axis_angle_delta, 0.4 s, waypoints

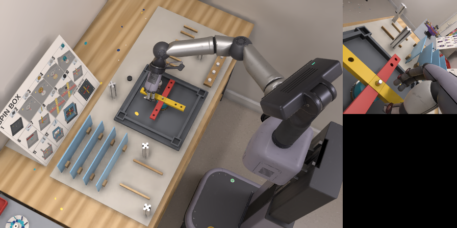R 534 -119 95, -9 1 -100, 4 100 0, 33, tips 11 16 105, 19 62 106, 4 61 105, -8 36 49. Base. Camera 227 587 1608, 13 -40 -91, -90 -43 6

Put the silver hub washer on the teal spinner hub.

position: 0.0 -0.1 1.0; gripper: 3.5; thumb: 0.1 -0.1 0.0; index: 0.1 0.1 0.0; middle: 0.1 0.2 0.0; ring: 0.0 -0.2 0.7
base: 0.0 0.0 0.0
